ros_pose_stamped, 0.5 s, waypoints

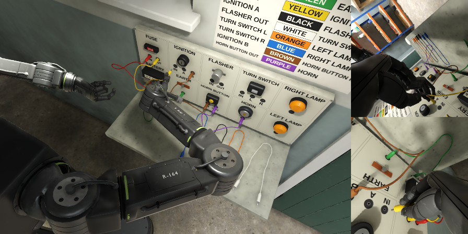R 586 -100 221, 98 20 2, -4 32 -95, 2, tips 9 29 105, 20 41 105, 6 47 106, -8 36 47, -18 35 42. L 432 41 243, 87 -42 -24, 48 84 25, 22, tips 13 -22 105, 20 -56 106, 5 -57 105, -8 -34 56, -18 -33 50. Base. Camera 85 -420 868, 47 27 -84, 48 -88 -1
right_pose: {position: {x: 0.5861, y: -0.1003, z: 0.2209}, orientation: {x: -0.463, y: 0.525, z: -0.358, w: 0.618}}
right_gripper: {position: 0.0019}
right_thumb: {thumb_x: 0.0089, thumb_y: 0.0294, thumb_z: 0.1052}
right_index: {index_x: 0.0205, index_y: 0.0409, index_z: 0.1051}
right_middle: {middle_x: 0.0057, middle_y: 0.0468, middle_z: 0.1058}
right_ring: {ring_x: -0.0082, ring_y: 0.0361, ring_z: 0.0466}
right_little: {little_x: -0.0183, little_y: 0.0352, little_z: 0.0422}
left_pose: {position: {x: 0.4322, y: 0.0409, z: 0.2429}, orientation: {x: 0.275, y: 0.739, z: -0.058, w: 0.612}}
left_gripper: {position: 0.0217}
left_thumb: {thumb_x: 0.0126, thumb_y: -0.0221, thumb_z: 0.1049}
left_index: {index_x: 0.0203, index_y: -0.0563, index_z: 0.1058}
left_middle: {middle_x: 0.0054, middle_y: -0.0566, middle_z: 0.1048}
left_ring: {ring_x: -0.0081, ring_y: -0.0336, ring_z: 0.0558}
left_little: {little_x: -0.0180, little_y: -0.0329, little_z: 0.0499}
base: {forward: 0.0000, left: 0.0000, turn_left: 0.000}

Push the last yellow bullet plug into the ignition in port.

right_pose: {position: {x: 0.5985, y: -0.1030, z: 0.2197}, orientation: {x: -0.464, y: 0.519, z: -0.361, w: 0.620}}
right_gripper: {position: 0.0000}
right_thumb: {thumb_x: 0.0133, thumb_y: 0.0432, thumb_z: 0.1013}
right_index: {index_x: 0.0182, index_y: 0.0348, index_z: 0.1027}
right_middle: {middle_x: 0.0054, middle_y: 0.0396, middle_z: 0.1027}
right_ring: {ring_x: -0.0083, ring_y: 0.0363, ring_z: 0.0464}
right_little: {little_x: -0.0181, little_y: 0.0352, little_z: 0.0422}
left_pose: {position: {x: 0.4327, y: 0.0387, z: 0.2449}, orientation: {x: 0.274, y: 0.738, z: -0.059, w: 0.614}}
left_gripper: {position: 0.0219}
left_thumb: {thumb_x: 0.0125, thumb_y: -0.0222, thumb_z: 0.1049}
left_middle: {middle_x: 0.0054, middle_y: -0.0567, middle_z: 0.1048}
left_ring: {ring_x: -0.0081, ring_y: -0.0336, ring_z: 0.0559}
left_little: {little_x: -0.0179, little_y: -0.0329, little_z: 0.0499}
